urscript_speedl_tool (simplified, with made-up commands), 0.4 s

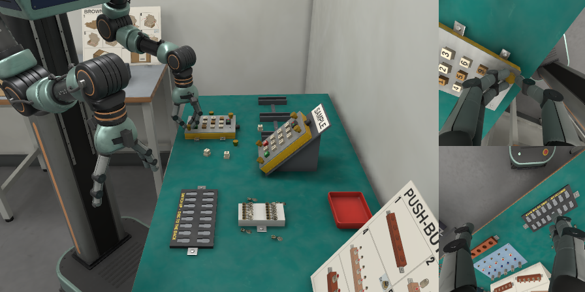R -219 477 628, 0 100 0, 61 0 80, 126, tips 0 -75 146, 12 74 147, -12 74 147. L -135 625 1134, 0 100 0, -91 0 -41, 8, tips 0 13 145, 12 -12 146, -12 -11 147. Base. Camera 679, -2 54 84, 100 4 0

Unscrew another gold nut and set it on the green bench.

right: speedl(in_tool([0.000, 0.000, 0.000, 0.00, 0.00, 0.00]), a=5)
right: rq_move(0)
right: set_thumb([0.000, 0.000, 0.000])
right: set_index([0.000, 0.000, 0.000])
right: set_middle([0.000, 0.000, 0.000])
left: speedl(in_tool([0.004, -0.003, 0.000, 0.00, 0.00, -2.19]), a=5)
left: rq_move(255)
left: set_thumb([0.000, 0.000, 0.000])
left: set_index([0.000, 0.000, 0.000])
left: set_middle([0.000, 0.000, 0.000])
set_base([0.000, 0.000, 0.000])
